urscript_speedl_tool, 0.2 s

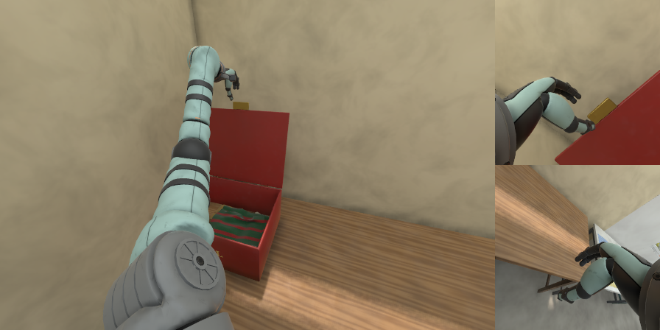R 460 472 -104, 0 100 0, 72 0 70, 62, tips 12 2 105, 18 76 105, 4 76 105. L -56 134 791, 16 88 44, -30 47 -83, 48, tips 13 -9 105, 18 -70 105, 3 -70 105. Base. Head 60 29. Camera 1495, -2 50 87, 100 4 0

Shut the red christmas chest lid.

speedl(in_tool([0.000, 0.000, 0.000, 0.00, 0.00, 0.00]), a=5) # right
rq_move(60) # right
set_thumb([0.000, 0.000, 0.000]) # right
set_index([0.000, 0.000, 0.000]) # right
set_middle([0.000, 0.000, 0.000]) # right
speedl(in_tool([0.003, -0.054, 0.021, 0.00, 0.00, 0.00]), a=5) # left
rq_move(103) # left
set_thumb([0.000, 0.000, 0.000]) # left
set_index([0.000, 0.000, 0.000]) # left
set_middle([0.000, 0.000, 0.000]) # left
set_base([0.000, 0.000, 0.00])
set_head([0.00, 0.00])
